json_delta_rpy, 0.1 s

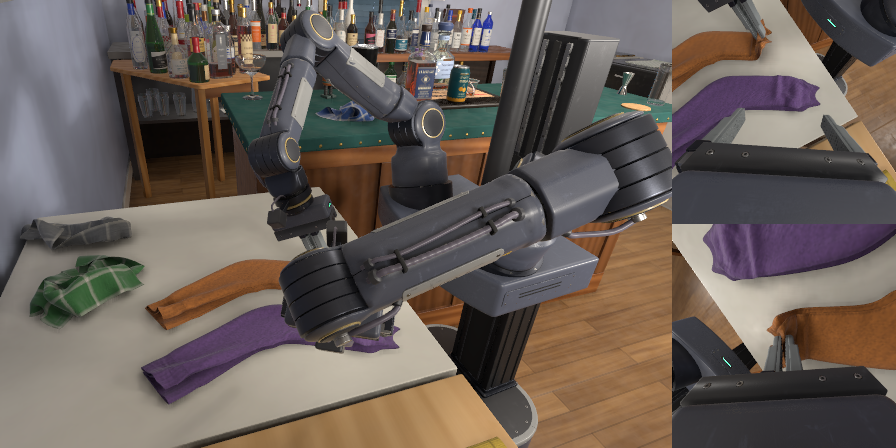R 410 47 830, -34 21 -92, 78 -48 -40, 4. L 472 265 879, -38 -55 -74, -83 56 0, 110. Base. Camera 685 681 1301, -37 -79 -49, -91 40 4

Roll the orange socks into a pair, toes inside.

{"right": {"position": {"x": 3.0, "y": -2.6, "z": -0.3}, "rotation": {"roll": 1.5, "pitch": 2.7, "yaw": 0.0}, "grip": 0.00}}
